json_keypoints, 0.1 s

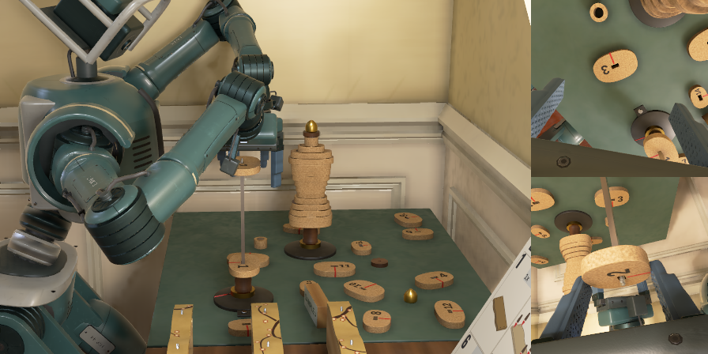R 315 -147 264, 2 73 -68, -100 3 0, 58. L 339 48 182, 0 0 -100, 69 -72 0, 104. Base. Camera 300 -1601 644, 4 96 -27, 100 -4 0
{"right": {"points": [312.7, -234.6, 345.9, 353.8, -147.5, 264.3, 275.6, -145.5, 264.6]}, "left": {"points": [339.3, 48.6, 301.6, 382.1, 3.6, 181.5, 295.9, 93.2, 181.6]}, "base": [0.0, 0.0, 0.000]}

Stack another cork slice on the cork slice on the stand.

{"right": {"points": [312.7, -234.4, 317.6, 352.2, -147.4, 235.9, 277.2, -145.4, 236.2]}}
